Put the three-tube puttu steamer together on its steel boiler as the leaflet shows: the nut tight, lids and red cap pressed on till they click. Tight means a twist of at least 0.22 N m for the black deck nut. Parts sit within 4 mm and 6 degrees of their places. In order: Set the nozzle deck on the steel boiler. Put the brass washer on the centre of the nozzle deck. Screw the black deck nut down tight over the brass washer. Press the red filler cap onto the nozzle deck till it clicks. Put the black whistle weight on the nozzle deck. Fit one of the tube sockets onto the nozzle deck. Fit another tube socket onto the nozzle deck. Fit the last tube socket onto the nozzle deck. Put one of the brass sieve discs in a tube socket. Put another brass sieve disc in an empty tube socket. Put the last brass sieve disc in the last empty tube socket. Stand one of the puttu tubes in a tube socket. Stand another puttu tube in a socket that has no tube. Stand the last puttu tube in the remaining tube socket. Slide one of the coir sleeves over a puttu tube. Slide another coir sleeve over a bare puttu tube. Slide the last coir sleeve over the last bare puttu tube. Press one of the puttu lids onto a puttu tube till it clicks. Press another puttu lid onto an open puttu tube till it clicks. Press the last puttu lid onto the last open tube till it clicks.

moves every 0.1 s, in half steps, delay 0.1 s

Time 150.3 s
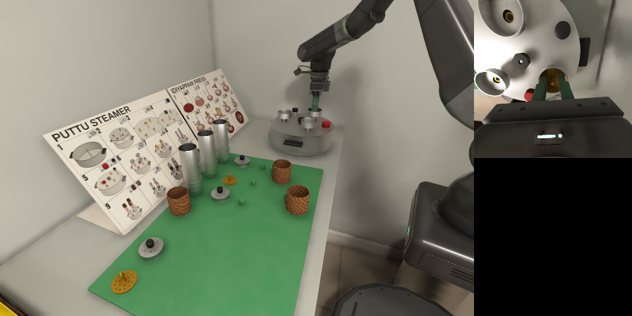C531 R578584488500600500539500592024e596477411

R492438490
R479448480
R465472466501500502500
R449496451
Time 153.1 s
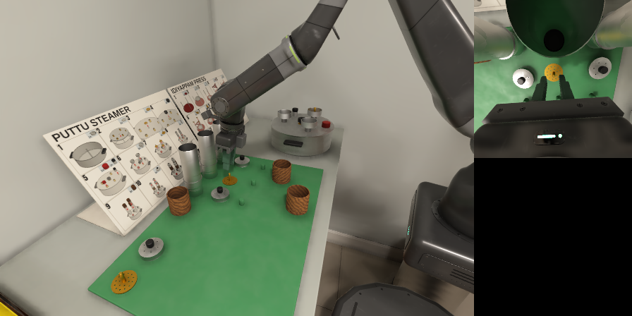C531 R489600408487599506539500592024e555480368

hold
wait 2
R503498503
hold
hold
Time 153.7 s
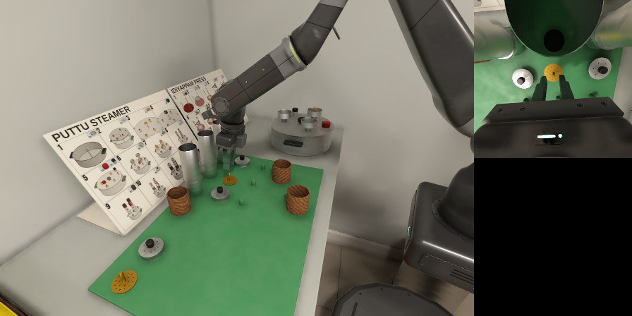C531 R489600408487599506539500592024e555480368

hold
R502514499
R503530501
R503542501
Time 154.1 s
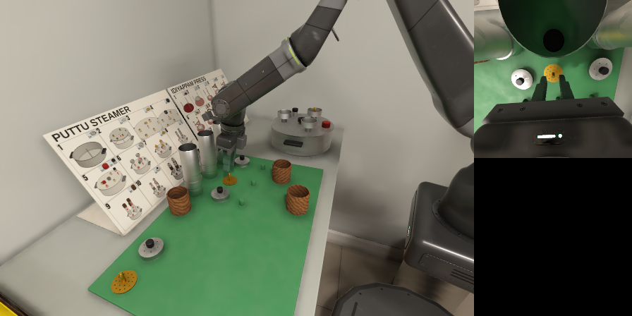C531 R489602408487599505539500592024e554481368

R502542499
R502536499
R502522499
R502510499
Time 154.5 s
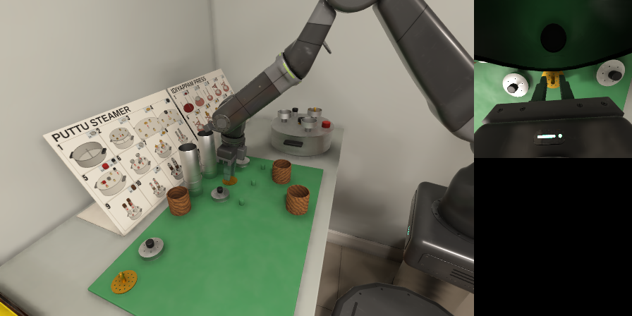C531 R489611408487599505539500592024e550486369

hold
hold
R503498501500500500476
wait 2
R502498499
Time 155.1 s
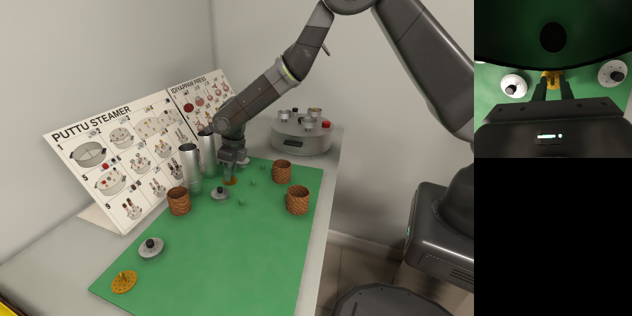C531 R489612409487599505539500592016e549486370

hold
hold
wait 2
R503478501
R507460506
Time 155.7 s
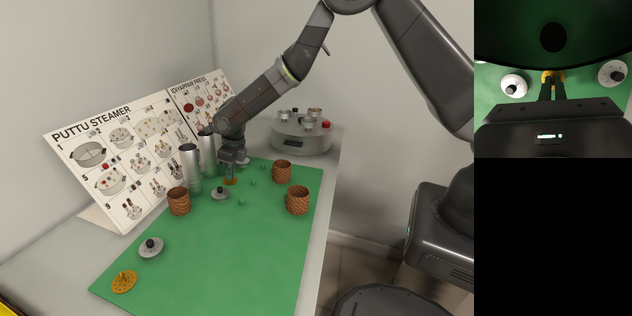C531 R489612408488599505539500592006e549486370

R520458524
R534464543
R548464561
R557462574
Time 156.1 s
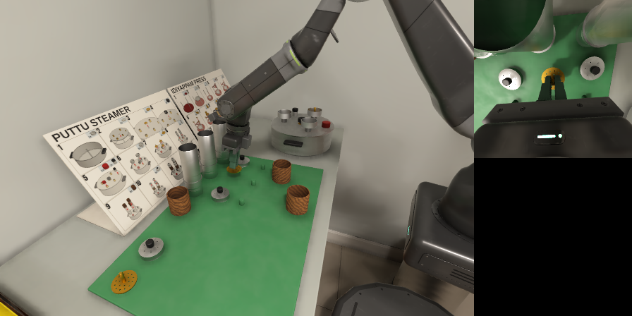C531 R494603415487599505539500592006e555481371

R561462579
R561464579
R561464579
R561462579
